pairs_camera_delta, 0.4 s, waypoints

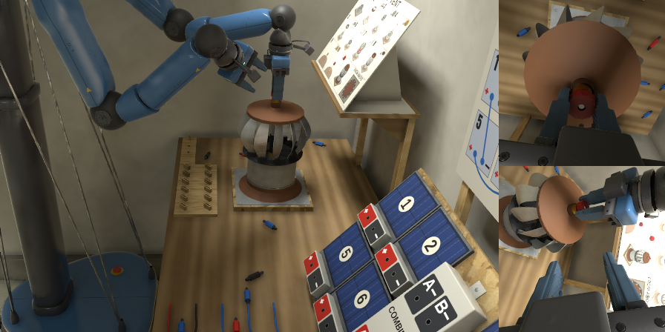R 15 -231 1324, 45 21 87, 49 -87 -4, 52. L 83 -219 1519, -4 87 49, -6 -49 87, 31. Base. Camera 893, 4 -87 -49

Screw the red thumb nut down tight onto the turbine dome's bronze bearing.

R: position x=+0 y=+0 z=+0 | L: position x=+0 y=-1 z=+0 rotation rx=+0.0 ry=+0.7 rz=+0.4 grip=+17 | base forward=+0 left=+0 turn_left=+0.0
